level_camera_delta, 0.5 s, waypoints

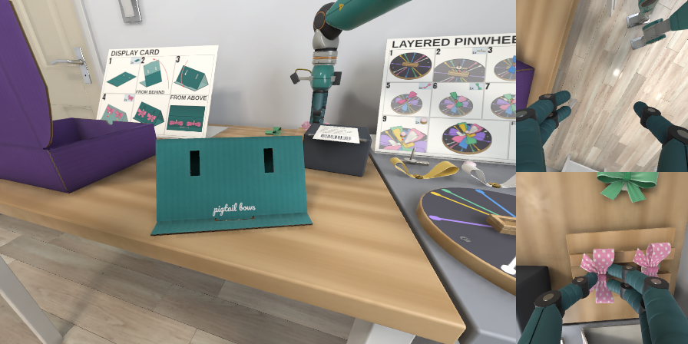R 166 116 573, 0 100 3, 31 -3 95, 12, tips 0 -14 146, 12 15 146, -12 14 147. L -321 34 81, 0 100 7, 8 7 -99, 85, tips 0 52 145, 12 -50 146, -12 -50 147. Base. Head -24 25. Camera 171, 0 43 90, 100 0 0

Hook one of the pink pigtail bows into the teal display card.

R479406474500500500488t500506498i500496499m500496499 L500500500500500500501t500500500i500500500m500500500 B500500500
